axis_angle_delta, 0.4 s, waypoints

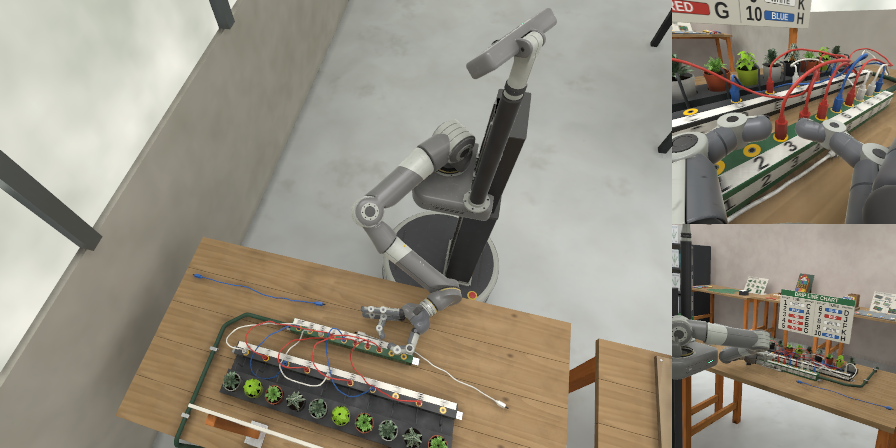R 139 668 79, 61 79 -6, 79 -61 0, 22, tips 0 -24 158, 30 124 158, 0 21 161, -30 123 158. Base. Camera 54 1044 1547, 22 -45 -86, -95 -29 -9

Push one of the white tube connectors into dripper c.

position: -1.2 -5.3 6.0; rotation: 0.50 -0.42 -0.76 0.2; gripper: 2.2; thumb: 0.0 -0.1 0.0; index: 0.0 0.0 0.0; ring: 0.0 0.2 -0.1
base: 0.0 0.0 0.0
